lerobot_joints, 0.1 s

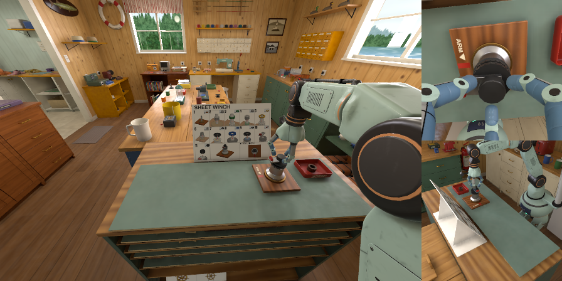R joints 12 15 74 2 79 112, 500 -104 146, 1 0 -100, -56 -83 0, 42, tips 0 -29 147, 25 15 147, -25 14 147. Torso joints 155. Base. Head -2 34. Camera 70 207 523, 82 -3 -57, -4 -100 0
{"j1.pos": 12.4, "j2.pos": 15.1, "j3.pos": 73.9, "j4.pos": 2.3, "j5.pos": 79.5, "j6.pos": 111.7, "grip.pos": 29, "thumb_x.pos": 0.0, "thumb_y.pos": -28.9, "thumb_z.pos": 146.6, "index_x.pos": 25.2, "index_y.pos": 14.8, "index_z.pos": 146.6, "middle_x.pos": -24.9, "middle_y.pos": 14.1, "middle_z.pos": 146.7, "t1.pos": 155.0, "forward.pos": 0.0, "left.pos": 0.0, "turn_left.pos": 0.0, "pan.pos": -2.3, "tilt.pos": 34.5}

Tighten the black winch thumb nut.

{"j1.pos": 12.6, "j2.pos": 15.1, "j3.pos": 73.9, "j4.pos": 2.6, "j5.pos": 79.5, "j6.pos": 83.4, "grip.pos": 29, "thumb_x.pos": 0.0, "thumb_y.pos": -29.0, "thumb_z.pos": 146.6, "index_x.pos": 24.8, "index_y.pos": 14.4, "index_z.pos": 146.5, "middle_x.pos": -25.0, "middle_y.pos": 14.2, "middle_z.pos": 146.7, "t1.pos": 155.0, "forward.pos": 0.1, "left.pos": 0.0, "turn_left.pos": 0.0, "pan.pos": -2.3, "tilt.pos": 34.5}
